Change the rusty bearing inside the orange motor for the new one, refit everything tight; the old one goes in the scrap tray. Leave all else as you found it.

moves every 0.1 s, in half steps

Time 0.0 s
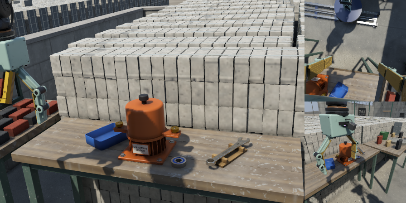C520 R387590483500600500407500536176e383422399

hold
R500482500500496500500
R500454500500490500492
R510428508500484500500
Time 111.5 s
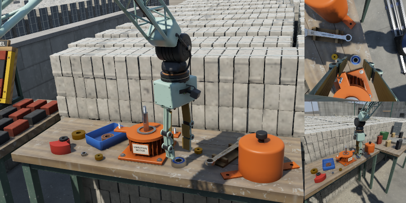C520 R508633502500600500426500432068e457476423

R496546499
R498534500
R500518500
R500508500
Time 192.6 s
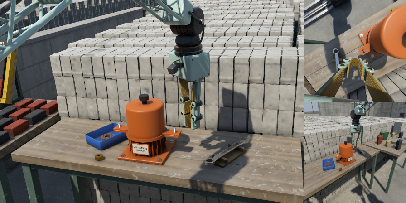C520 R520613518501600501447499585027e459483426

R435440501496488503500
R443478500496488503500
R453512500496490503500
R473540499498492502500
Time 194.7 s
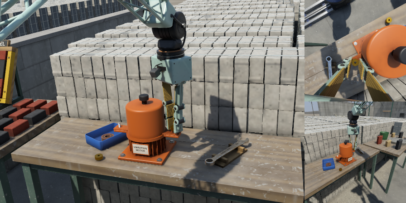C520 R506618518500600500451500587027e453480428

R500504500500580500500
R500504500500582500500
R500504500500582500500
R500504500500582500500
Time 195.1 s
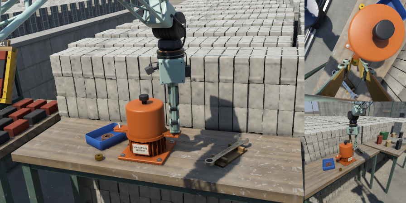C520 R506618519500600500509500600027e453480428

R500504500500574500500
R500504500500546500500
hold
hold
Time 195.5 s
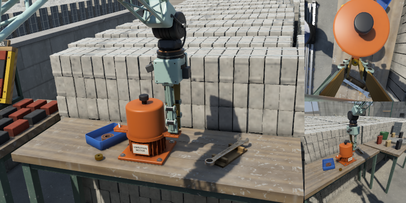C520 R506618519500600500536500593027e453480428

R500504500500500500510
R500504500500500500507
hold
hold
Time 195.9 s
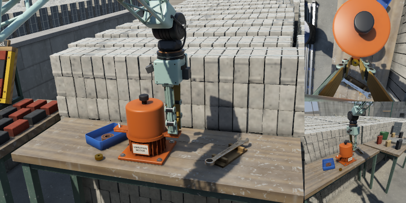C520 R506619518500600500536500593035e453480428

hold
R488500502
R473504506
R480504502
R510502488
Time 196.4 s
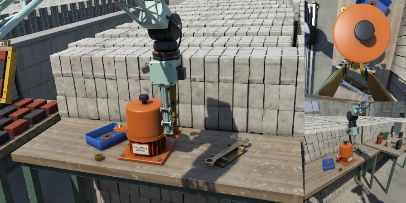C520 R502619519500600500536500593035e451479429

R534502479
R542500477
R534500489
R523500503
